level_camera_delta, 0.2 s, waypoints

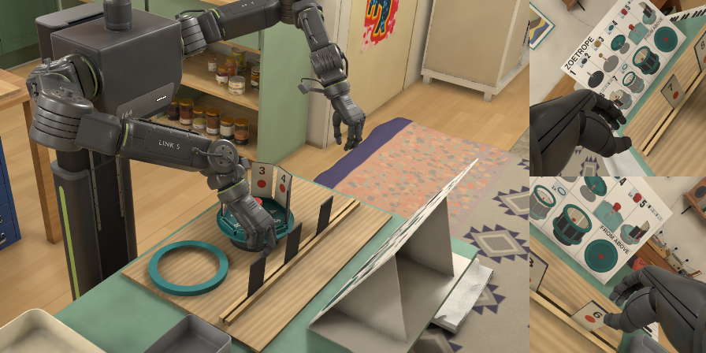R 16 800 1017, 0 100 0, 81 0 -59, 19, tips 12 24 105, 20 55 105, 6 55 106, -8 34 55, -18 33 50. L 222 748 1367, 0 100 0, -63 0 77, 18, tips 12 -24 105, 20 -54 106, 5 -55 106, -8 -34 55, -18 -33 50. Base. Camera 943, 2 53 85, 100 -4 0

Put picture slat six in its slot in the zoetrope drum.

R501511500500500500501t500500500i500500500m500500500r500500500l500500499 L500500500500500500501t500500500m500500500r500501499l500500500
